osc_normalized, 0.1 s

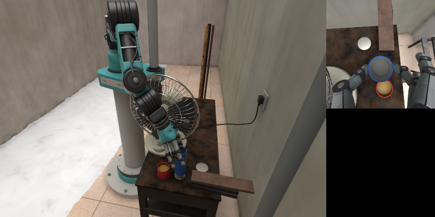R 312 542 135, -16 49 -86, 94 34 2, 34, tips 0 -25 121, 19 65 121, 0 24 123, -19 65 121. Camera 774 761 618, -73 -46 -51, -53 85 -1

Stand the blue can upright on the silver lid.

[-0.002, -0.003, -0.028, -0.002, 0.000, 0.010, 0.63, 0.000, 0.000, 0.000, 0.000, 0.000, 0.000, 0.000, 0.000, 0.000, 0.000, 0.000, 0.000]
